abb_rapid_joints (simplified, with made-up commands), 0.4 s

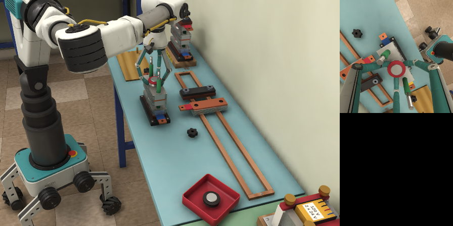R joints 55 110 -41 125 -74 88 100, 318 -417 135, 1 1 -100, -17 98 1, 40, tips 0 -26 199, 23 14 199, -23 14 199. Torso joints 249. Camera -305 -1292 828, 49 62 -61, 80 -60 4
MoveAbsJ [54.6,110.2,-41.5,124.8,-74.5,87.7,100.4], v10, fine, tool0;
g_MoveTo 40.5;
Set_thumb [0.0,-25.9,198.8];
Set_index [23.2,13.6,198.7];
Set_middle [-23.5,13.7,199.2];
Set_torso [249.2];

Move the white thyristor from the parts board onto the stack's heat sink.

MoveAbsJ [54.7,110.4,-41.8,124.9,-74.5,87.4,100.3], v10, fine, tool0;
g_MoveTo 45.9;
Set_thumb [0.0,-29.2,198.9];
Set_index [25.8,15.3,198.9];
Set_middle [-26.0,15.3,199.4];
